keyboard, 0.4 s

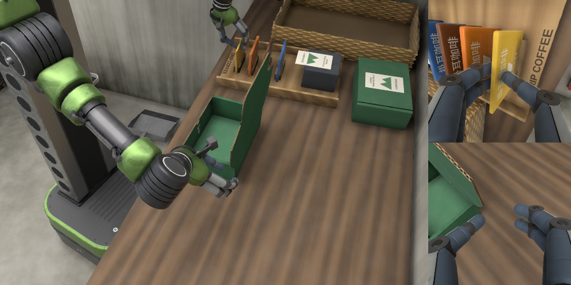R 19 720 549, 64 70 31, 45 -1 -89, 39, tips 0 -29 145, 12 28 147, -12 28 146. L 83 774 1147, 47 87 -14, -83 49 26, 5, tips 0 11 145, 12 -11 146, -12 -11 146. Base. Camera 1687, 0 74 67, 100 0 0

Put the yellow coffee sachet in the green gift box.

L> a24 r50 s42 k2 l8 x5
